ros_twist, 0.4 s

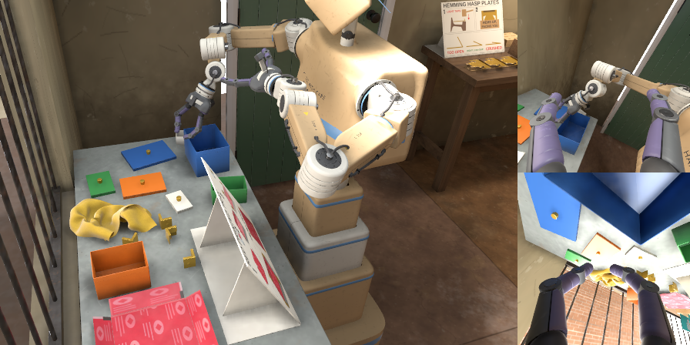R 452 -240 166, 53 13 -84, -51 84 -20, 24, tips 0 -24 145, 0 17 145. L 294 -81 457, 18 -98 -7, -89 -20 41, 126, tips 0 75 146, 0 -74 147. Base. Camera 725 1117 1018, -31 -75 -59, -94 35 5

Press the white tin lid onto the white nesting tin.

right_twist: {linear: {x: 0.070, y: 0.208, z: -0.110}, angular: {x: 0.26, y: 0.19, z: -1.10}}
right_gripper: {position: 0.026}
right_thumb: {thumb_x: 0.000, thumb_y: 0.000, thumb_z: 0.001}
right_index: {index_x: 0.000, index_y: 0.000, index_z: -0.001}
left_twist: {linear: {x: 0.000, y: 0.002, z: 0.000}, angular: {x: 0.00, y: 0.00, z: 0.00}}
left_gripper: {position: 0.126}
left_thumb: {thumb_x: 0.000, thumb_y: 0.000, thumb_z: 0.000}
left_index: {index_x: 0.000, index_y: 0.000, index_z: 0.000}
cmd_vel: {linear: {x: 0.000, y: 0.000}, angular: {z: 0.000}}
